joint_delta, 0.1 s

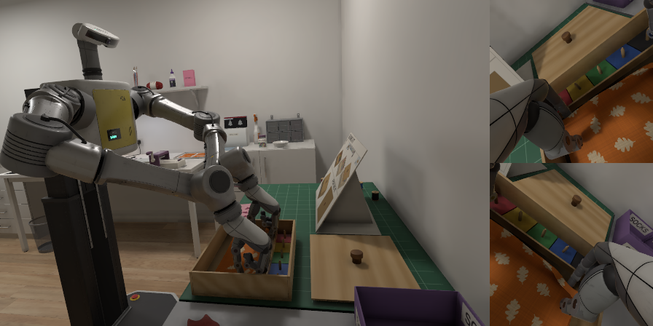R joints 53 65 -76 93 56 -48 53, 675 -393 33, -21 0 -98, 98 0 -21, 10, tips 15 32 134, 17 70 135, 7 47 80, -11 43 71. L joints 77 -2 -89 55 55 -66 83, 676 -192 34, -21 1 -98, -98 0 21, 10, tips 15 -32 134, 17 -69 135, 7 -47 79, -11 -43 71. Torso joints 743. Base. Camera 820 -1007 430, -21 96 -21, 98 20 -8

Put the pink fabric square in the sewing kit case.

R501501500501501499500499t500499501i500500500m500500500r500500500 L515503479505522510510500t500500500i500500500m500500500r500500500 T499 B500500500
